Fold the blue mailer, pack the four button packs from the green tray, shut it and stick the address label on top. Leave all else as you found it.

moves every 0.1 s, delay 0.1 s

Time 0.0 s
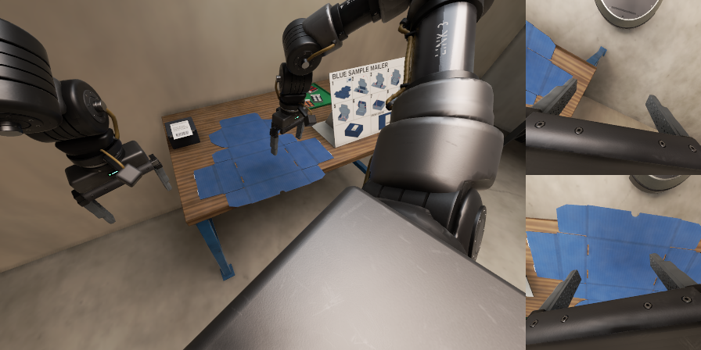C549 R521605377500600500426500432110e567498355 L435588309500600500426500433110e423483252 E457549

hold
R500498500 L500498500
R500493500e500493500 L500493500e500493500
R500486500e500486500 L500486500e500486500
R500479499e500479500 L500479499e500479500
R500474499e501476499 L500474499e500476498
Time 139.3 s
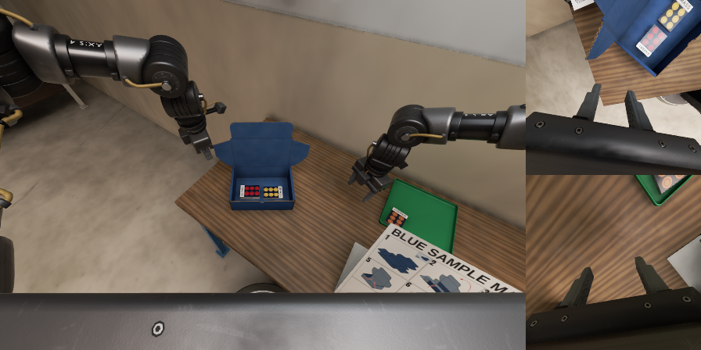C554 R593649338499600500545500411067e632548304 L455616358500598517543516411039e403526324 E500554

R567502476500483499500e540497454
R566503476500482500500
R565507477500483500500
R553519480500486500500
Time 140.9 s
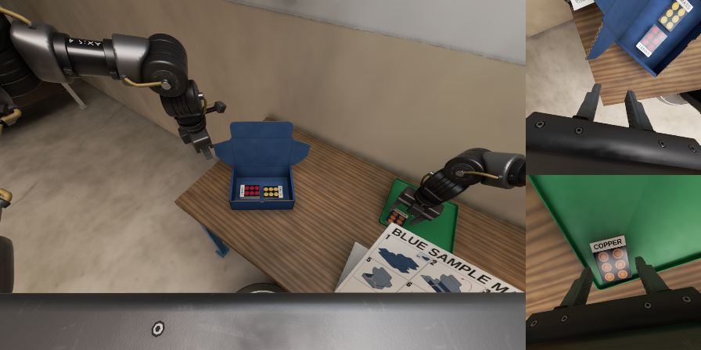C554 R629670324500600500571500429067e647558284 L455615358500598517543516411039e403526324 E500554

R500514500e498515500
R500511499
R499507499
hold
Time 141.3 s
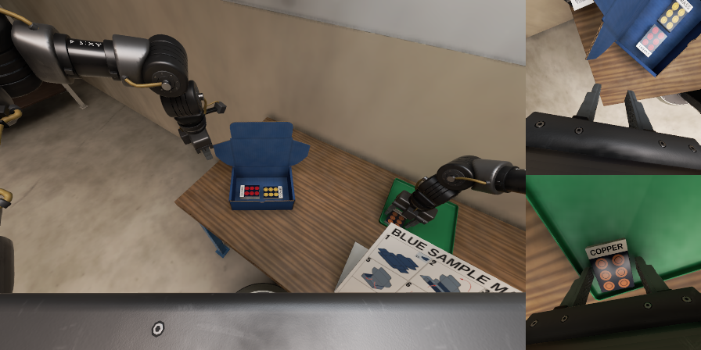C554 R629675324500600500571500429067e647562284 L455615358500598517543516411039e403526324 E500554

hold
R500499500500500500484
hold
hold
R500500500
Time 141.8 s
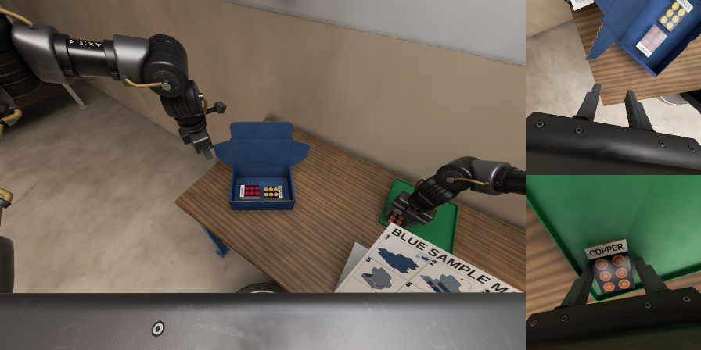C554 R629675324500600500571500429059e647562284 L455615358500598517543516411039e403526324 E500554

hold
hold
R500500500500500500496
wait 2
R500485500
R499469500
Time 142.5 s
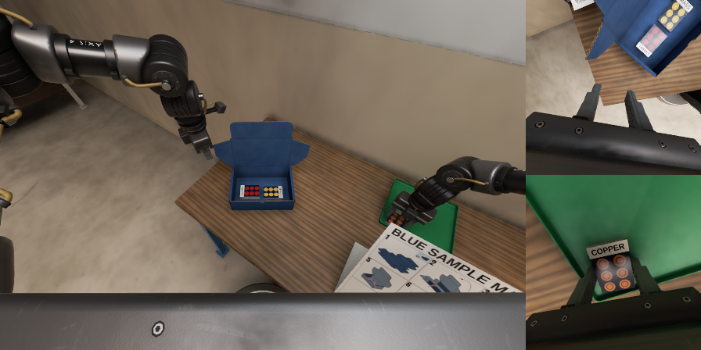C554 R629675324500600500571500429054e647561283 L455615358500598517543516411039e403526324 E500554

R497450502500501500500
R490442503500502500500
R472447509500507500500
R453461516499512500500
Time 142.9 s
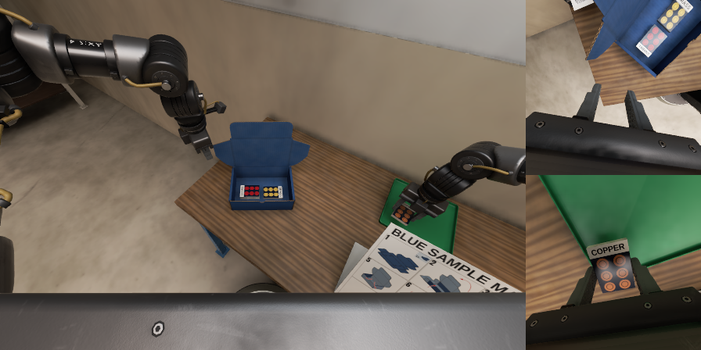C554 R626656325500600501569501428054e650553280 L455615358500598517543516411039e403526324 E500554

R438479523499516500500e475492543
R431491527499518500500e466497551
R430498525499518500500e461500551
R429499525500518501500
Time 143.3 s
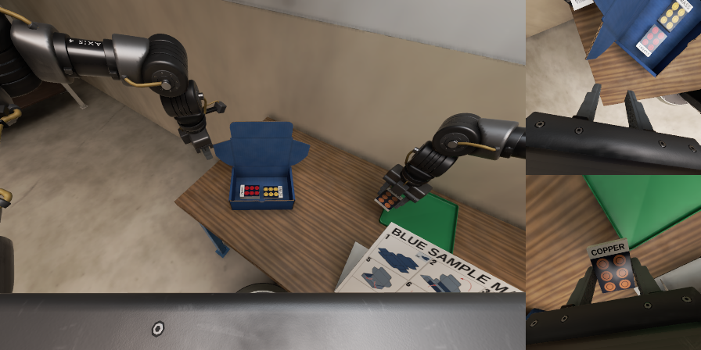C554 R603648334500600500552500415054e638551298 L455615358500598517543516411039e403526324 E500554

R431499524500518501500
R431499524500518500500
R430499525500518500500
R430499525501518500500e442503537
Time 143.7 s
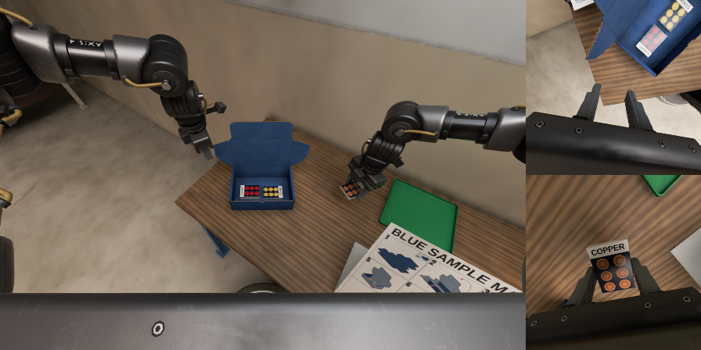C554 R579648343500600500533500406054e624553312 L455615358500598517543516411039e403526324 E500554

R430499524501517500500e439503533
R429498522501516500500e434497530
R427499517500513501500e431497526
R427499512500510500500e433499518
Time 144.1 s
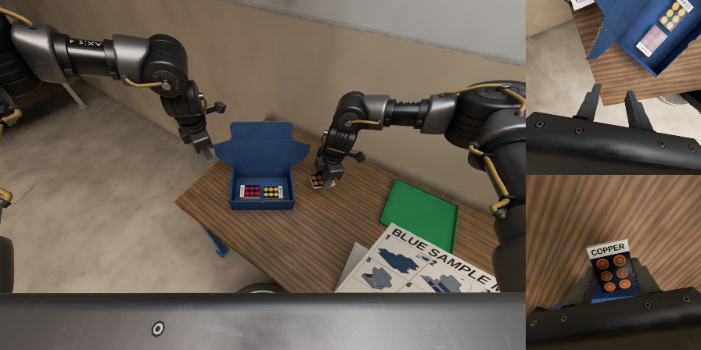C554 R548647353500600500508500400054e592553328 L455615358500598517543516411039e403526324 E500554

R428501505500506500500e431496514
R428505500e431500509
R441519498e442511503
R457536498e454526498
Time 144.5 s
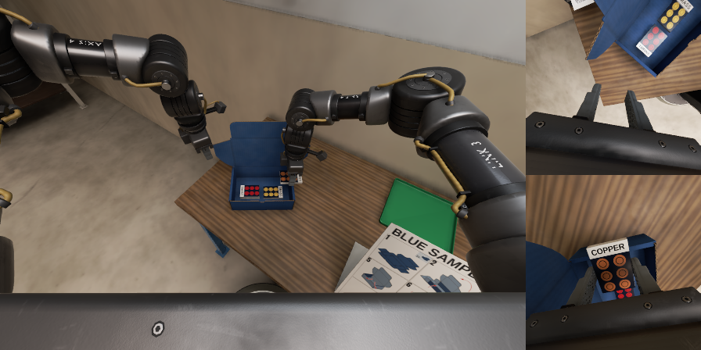C554 R520648355500600500500500400054e566554332 L455615358500598517543516411039e403526324 E500554

R478549499e470535495
R493550500e485538493
R502540500
R502527500
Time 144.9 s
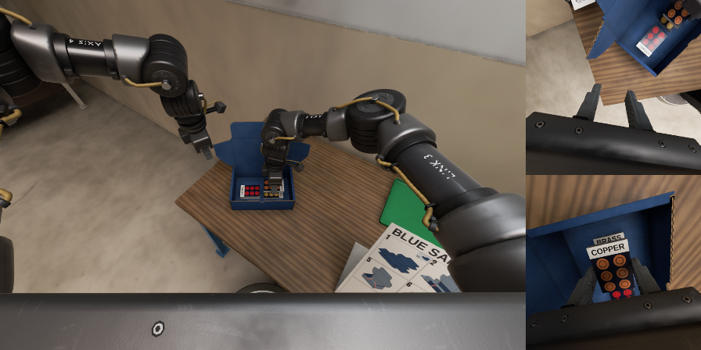C554 R511666355500600499500499400054e558568330 L456615358500598517543516411039e403526324 E500554

R501513500
hold
hold
R501500500
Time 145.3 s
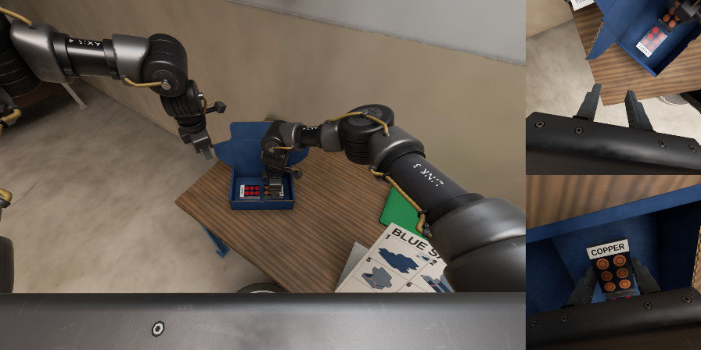C554 R512671355500600500501500400054e557570329 L456615358500598517543516411039e404526324 E500554

hold
hold
R500500500500500500510
hold
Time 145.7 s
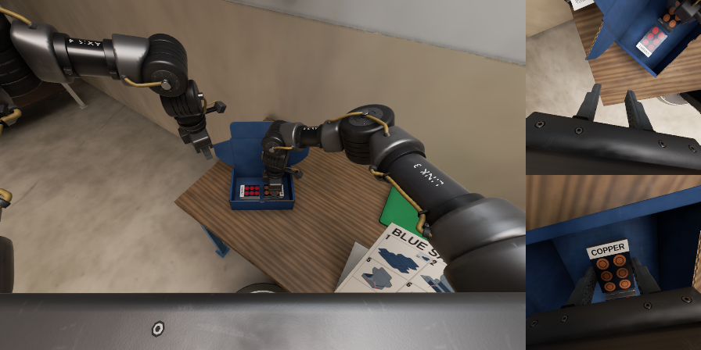C554 R512671355500600500501500400054e557570329 L455615358500598517543516411039e403526324 E500554

hold
hold
hold
hold
R500485500 L500500502500501500500
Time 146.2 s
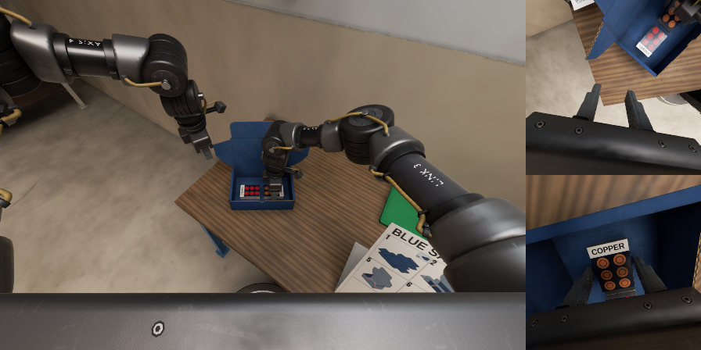C554 R512671355500600500501500400064e557570329 L455615358500598517543516411039e403526324 E500554

R500469500 L501500503499503500500
R500450501500499500500 L502500504499504500500
R502444499500495500497 L502500504498503501500
R507450500500483498500 L502499505498503501500
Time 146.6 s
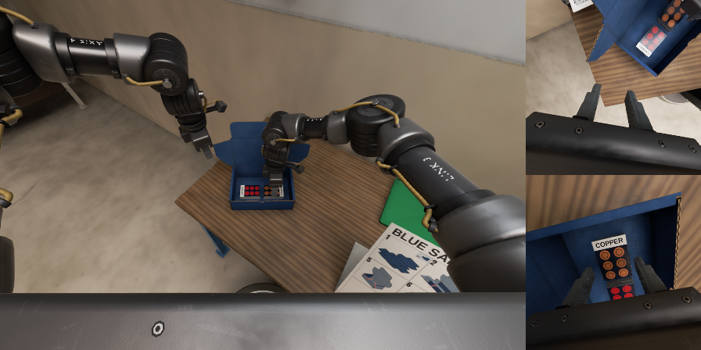C554 R512661355500600500501500400064e560564330 L456615359500599516540515410039e404526324 E500554

R512463501500470497497e506463503 L502499506498504500500
R515476502500461496500 L502500507499505500500
R514480503501459496500 L502500507498505500500
R514482502501459496500 L502500508498505500500
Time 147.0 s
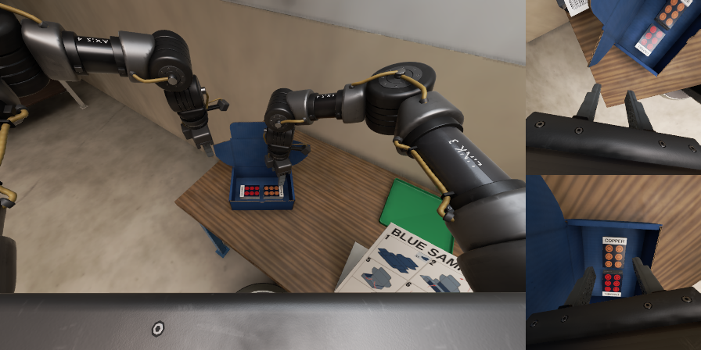C554 R516645355503600502541500409059e564548332 L457616362501599514534513407039e407527325 E500554

R515481502501459497495 L503499508498506500500
R515481502500459497500 L503500509498506501500
R515482502500459496500 L504500509497506501500
R515482503501459496500e508472496 L503500510497507501500
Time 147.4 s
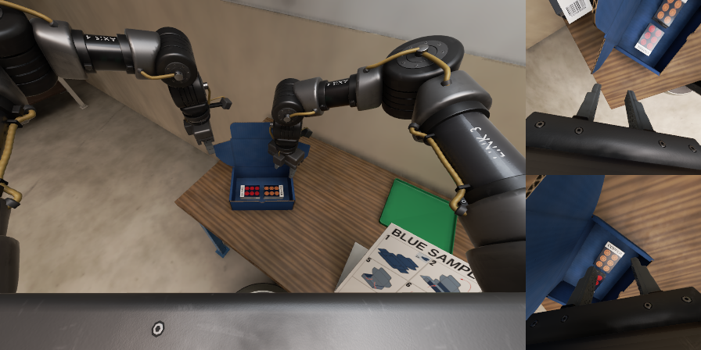C554 R521638356506600505579499439054e567541332 L458616365501599511528510404039e409527326 E500554

R514482503501459496495e510472495 L503499510497507500500
R514481503501459496500 L502499509498507500500
R514481502501459496500 L503499509498506500500
R514481502501458496500 L503500508498506501500
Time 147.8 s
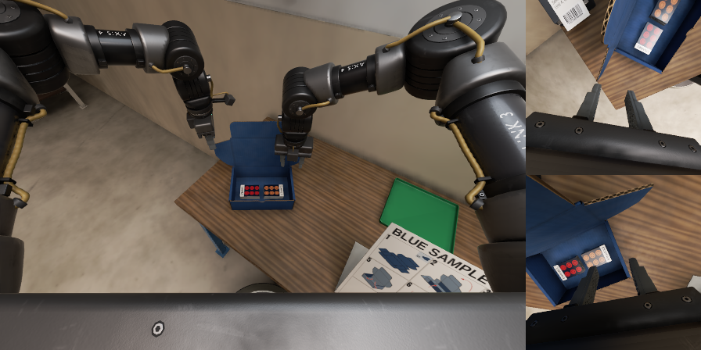C554 R527631357507599510599494490049e570530330 L459615369501600507519506402039e413526327 E500554

R514481502500458496495 L503500508497506501500
R514482503500459496500 L503500508498505501500
R513482503500459497500e515476491 L502500507498505500500
R513482503501459497500e514478491 L502500506498505500500
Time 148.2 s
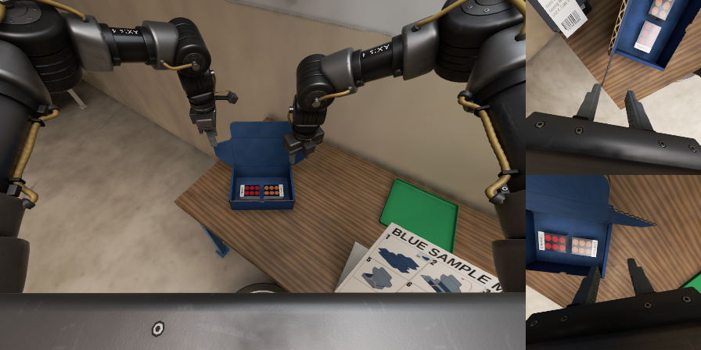C554 R532623358505599514589489545044e575521327 L460615372501600503511503401039e418526328 E500554

R512482504500459497496e516481491 L501500506498504500500
R510485511498459497500e515496496 L501500505499503501500
R508488521494459497500e507503500 L502500505499503501500
R505494532491463497500e493513506 L502500505499503500500
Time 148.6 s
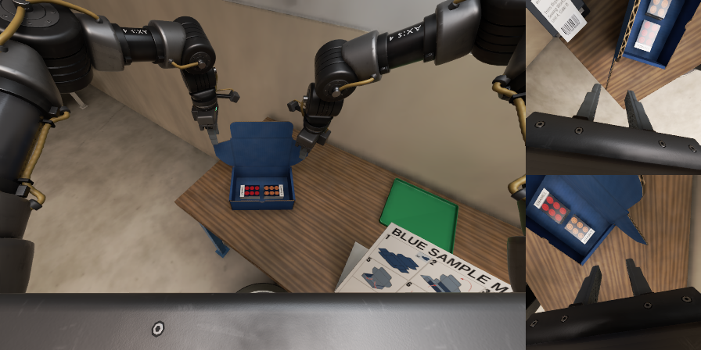C554 R537617361501599516551486585040e582515324 L460615375500600501505501400039e422527329 E500554

R502498538489467497500e476518510 L501500505499503500500
R499500534490474498500e470519510 L499500504499502500500
R498499525492481499500e471517508 L500500503499502500500
R499499513496489499500e482512505
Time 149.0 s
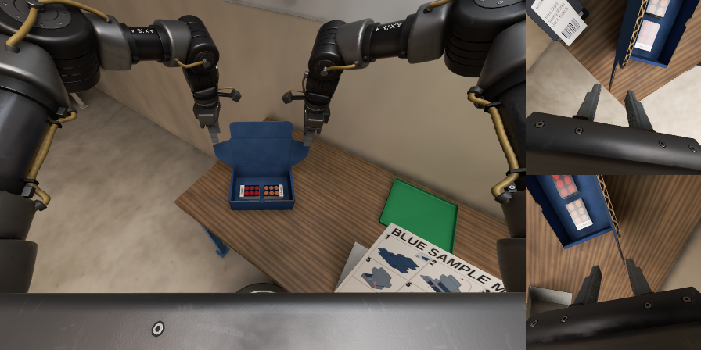C554 R538615373499600502509498600040e575520327 L461615376500600499501499400039e425527329 E500554

Re493505502
hold
hold
hold
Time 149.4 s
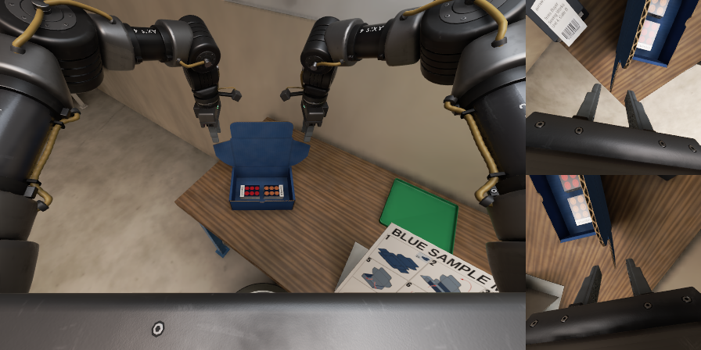C554 R538615377500600498499502600040e570524329 L461615377500600499501499400039e426527330 E500554

R501509501500501500493 L500509500499500500494
R502519500499501500487 L502519501499500500488
R503527500 L503527500
R502528500499500500495 L502528500500501500497
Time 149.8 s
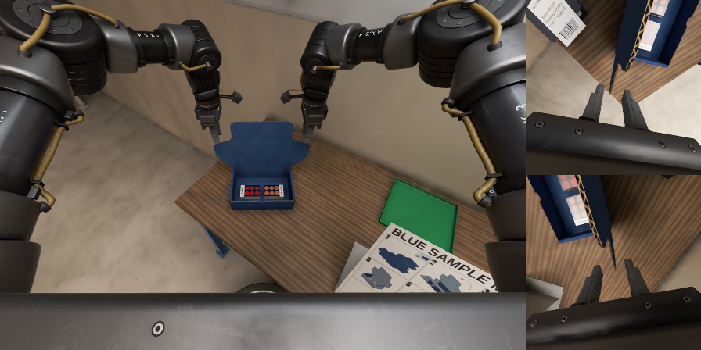C554 R539620377500600498500502600027e571528330 L462620377500600498501498400027e428531331 E500554

R501525500 L500526500
R500521499 L500521499500500500500
R499511499 L500512499
R500505499
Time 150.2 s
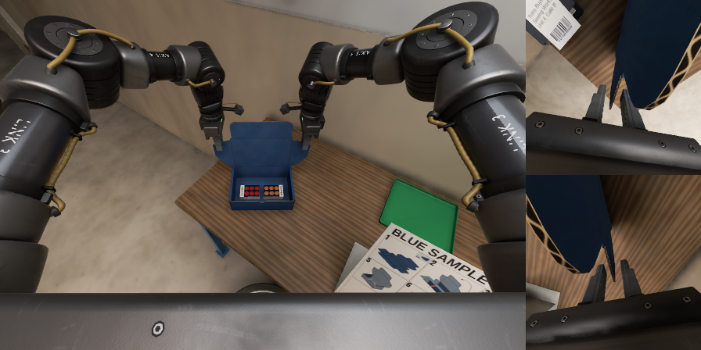C554 R539629377500600497500503600024e570533330 L462629376500600498500498400024e428537331 E500554

hold
R501500500500500500476 L500500499500500500476
hold
hold
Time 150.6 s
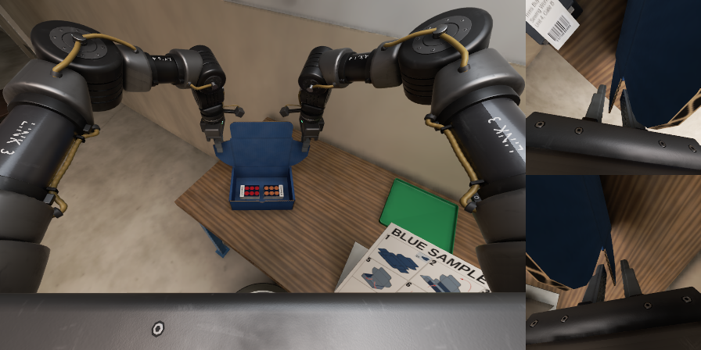C554 R539630377500600497500503600013e570534331 L462630377500600498500498400020e428537331 E500554

hold
hold
hold
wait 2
R499499496501508500500 L501499497500492500500
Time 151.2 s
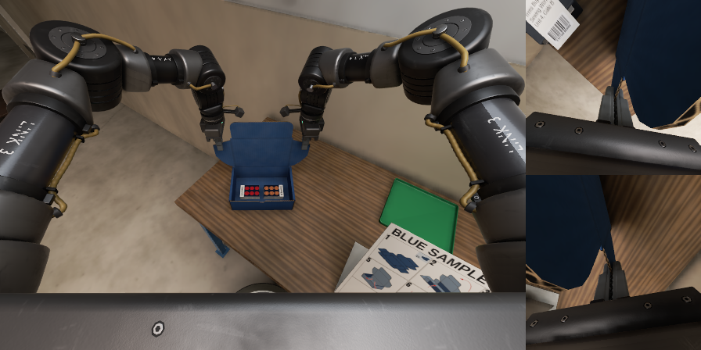C554 R539630377500600497500503600002e570534331 L462630377500600498500498400002e428537331 E500554

R499499492501517500500 L501499493500482500500
R497499488501526500500 L503499488501473500500
R496500486501532500500 L504500486501468500500
R494500486501535500500 L506500486501465500500
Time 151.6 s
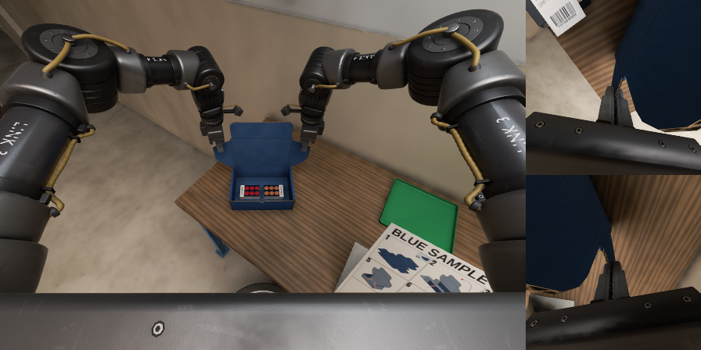C554 R539630374501600498525502597002e573534330 L462630374500600499525499403002e425538331 E500554

R493500486501536500500 L507500486501464500500e492502499
R491500487501536501500 L509500487501464500500e496498499
R490500488501536501500 L510500488501464500500e499500500
R489500488502536501500 L511500488501464499500e501498500
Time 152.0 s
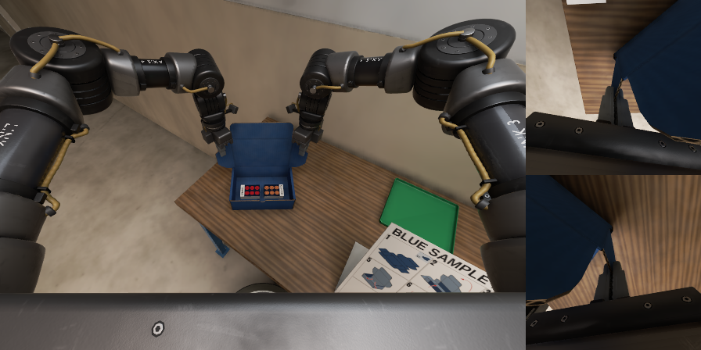C554 R536630368500600500572500570002e578537330 L465630368500600501572501430002e421538331 E500554

R488501489503536501500e502502500 L512501488502464499500e500499500
R487502488505536501500e502503500 L513502487504464499500
R487502487507535502500e506503500 L513502487506465498500e496502499
R487505485511534503500 L513505485510466497500e495499499
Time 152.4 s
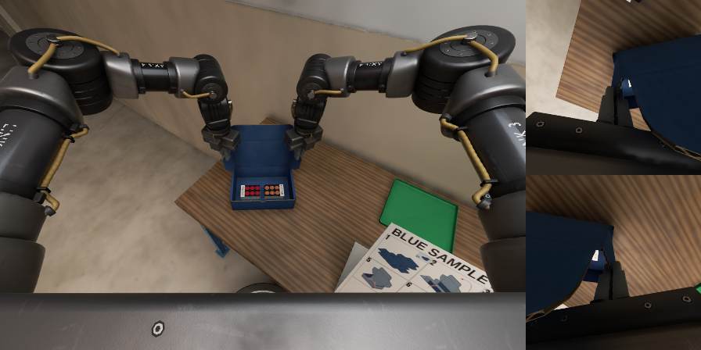C554 R532630364500600505594498534002e579538330 L469630364500600505594502466002e421539331 E500554

R488508483515531504500 L512508483515469496500
R492514480522522504500 L509514479522478496500
R496519477528513503500 L505519477528488497500
R499522476531504501500e483517503 L501523476530496499500
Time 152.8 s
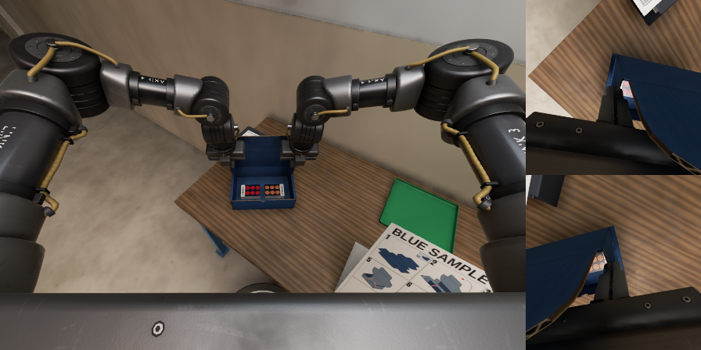C554 R528634357500596529600501498002e582542330 L473634357499596529600500502002e420540331 E500554

R500522479530500500500e464514505 L499523479529500500500e534520505
R501518486523498499500e458512504 L499520485523502501500e543512503
R500513492516499499500e460510503 L499514491516502501500
R500506497508500499500e474505501 L500508496508501501500
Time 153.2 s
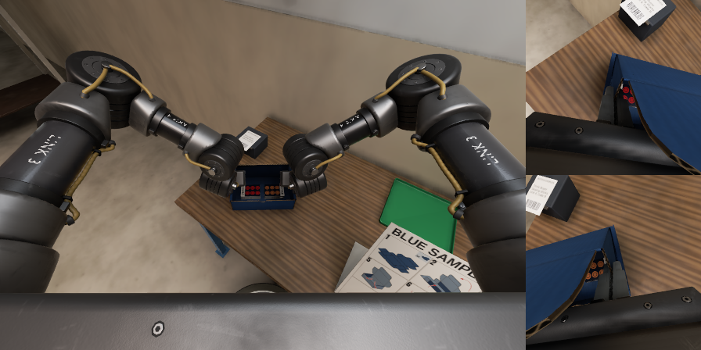C554 R528642350499579561600502499002e572548332 L473642350500579561600499502002e430547332 E500554

Re488501500
hold
R500500501500500500500
hold
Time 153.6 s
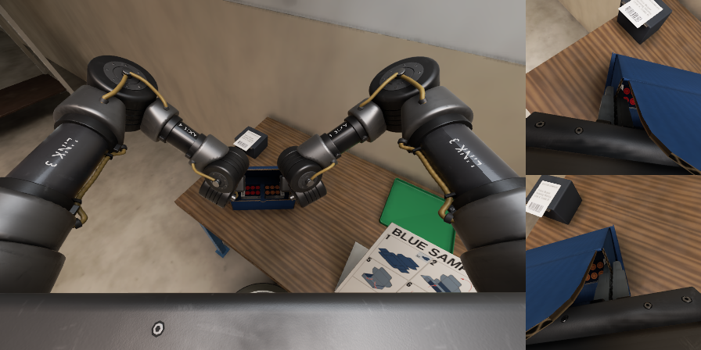C554 R528643349500576565600501499002e566550332 L473643350500576565600499501002e436549332 E500554

hold
hold
R500499500500500500514
hold
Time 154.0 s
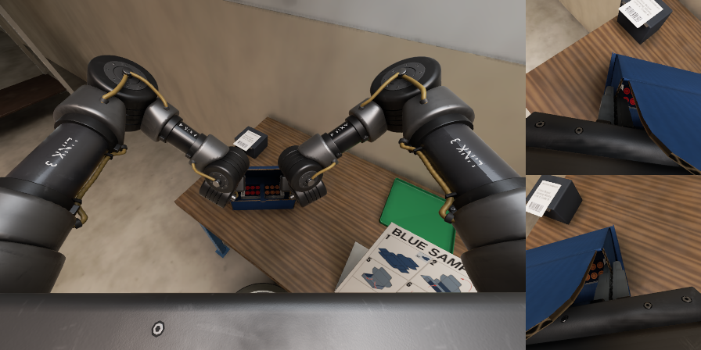C554 R528643349499576564600501499002e566550332 L473643350499576564600499502002e436549332 E500554

hold
hold
R500495495e489489500
R500484487e473472499
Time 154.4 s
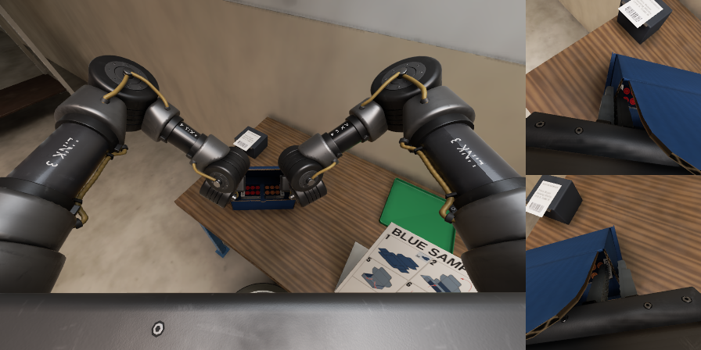C554 R528643349499576564600501499016e566549332 L473643350499576564600500501002e437549332 E500554

R499471479500497499503e457450494
R497461474501491496500e457443490
R495456475501483493510e473448488
R492456481502475491500e496450489
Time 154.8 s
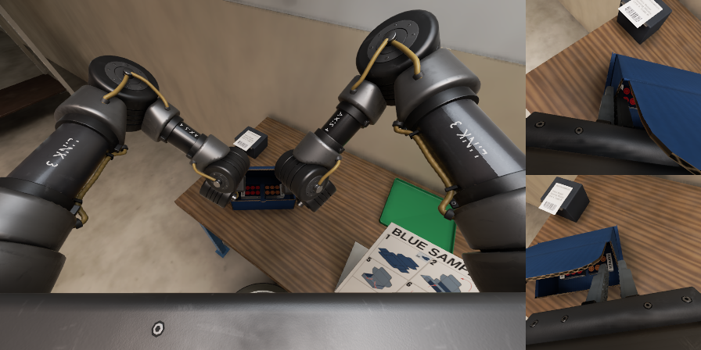C554 R527629340495576565599497511026e551529329 L473643350499576565600500501002e437549333 E500554

R490458487502470490507e517453489
R489460489502468490500e536460490
R486464494502468489506e558476495
R481469504502467489500
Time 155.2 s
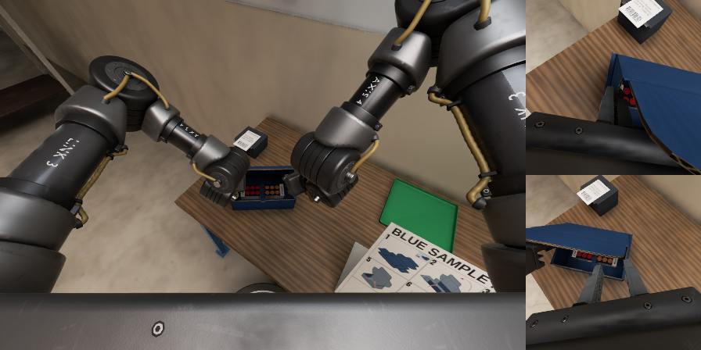C554 R522613336479576562585483549039e562514326 L473643350499576565600500502002e437549333 E500554

R478476516502468489507
R476480525502467490500
R474484528502467490506
R474487527502469491500e531514497
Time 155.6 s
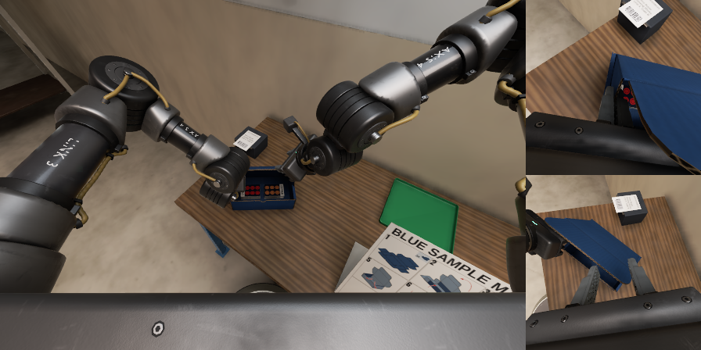C554 R514606342467578553558472576052e583517325 L473643349499576564600500502002e437549332 E500554

R473494523502472492504e512510500
R472503516502476493500
R473511510502479494503
R475516507502482495500
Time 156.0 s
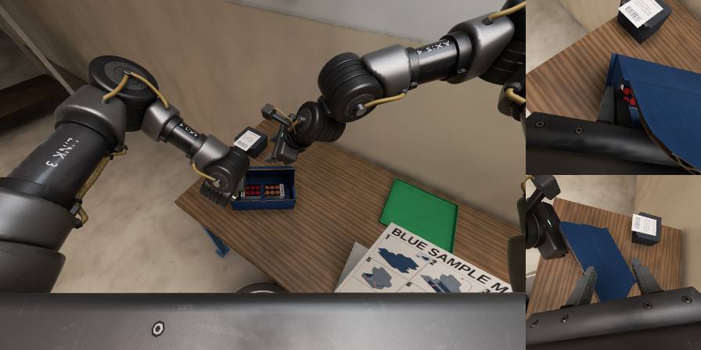C554 R503605350459581541521465591059e588523325 L473643350499576564600500501002e437549332 E500554

R477517505501485495503
R478517504501486495500
R483512503501489497500
R491507502
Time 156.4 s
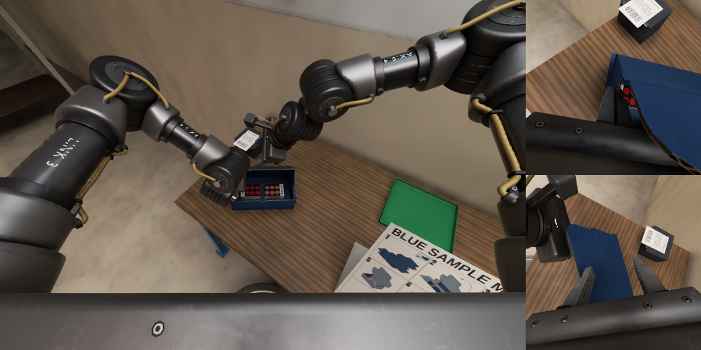C554 R495611352457583534502463593062e583527328 L473643350499576564600500502002e437549332 E500554

R497502500500499500500
R500500500
hold
hold
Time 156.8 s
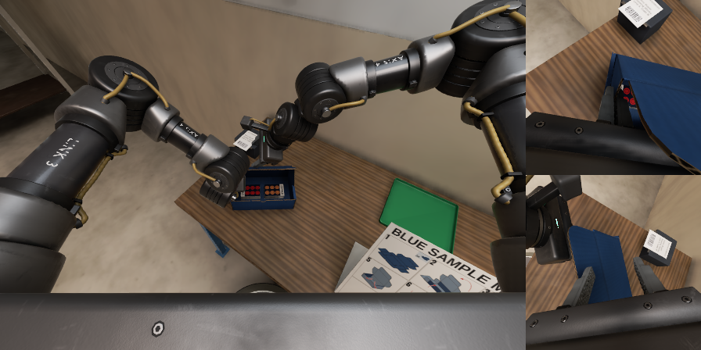C554 R494612352456583533500463593062e581529329 L473643350499576564600500502002e436549333 E500554

hold
L500500500500500499514
hold
hold
hold
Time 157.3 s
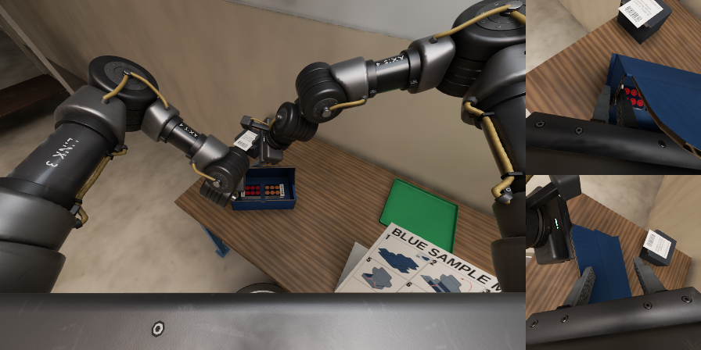C554 R494612352456583534500463593062e581529328 L473643350500576564600499502016e436549332 E500554

L500505493500502499500
L499514482501505499500e506513499
L499518479502509499495e505514499
L500513487503512499500
